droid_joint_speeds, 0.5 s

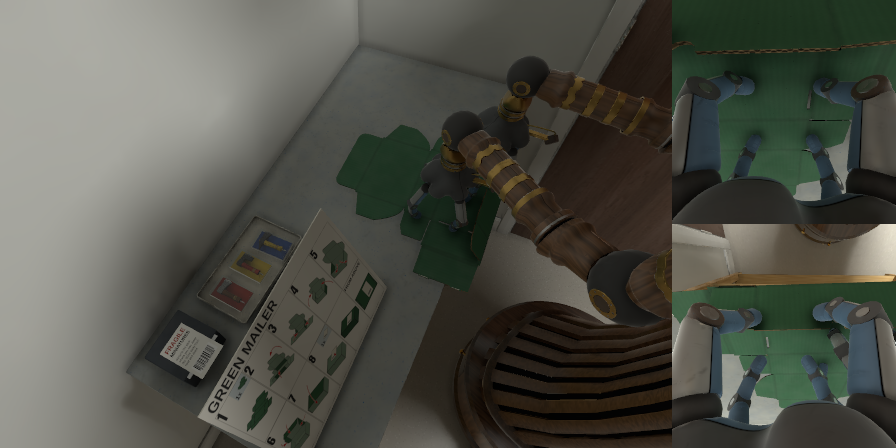R joints -8 0 -6 94 0 -90 -49, 536 -121 65, 5 2 -100, 44 90 4, 90, tips 0 -55 178, 65 1 178, 0 55 178, -55 0 178. L joints -45 8 26 79 -4 -86 -6, 551 39 21, 1 -1 -100, -90 44 -1, 117, tips 0 68 179, 68 0 179, 1 -69 179, -67 1 179. Torso joints 652. Base. Camera 273 614 972, 40 -31 -86, -70 -71 -7

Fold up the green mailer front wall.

[0.00, 0.11, -0.01, -0.38, 0.01, 0.19, 0.01, 0.51, 0.000, -0.011, 0.002, -0.014, -0.002, 0.002, 0.000, 0.014, 0.003, -0.014, 0.000, 0.003, 0.00, -0.01, -0.01, 0.14, 0.01, -0.13, 0.01, 0.34, 0.000, 0.015, 0.000, 0.021, 0.001, -0.002, -0.003, -0.009, -0.001, -0.019, -0.001, -0.001, -0.002, -0.001, 0.000, -0.002]
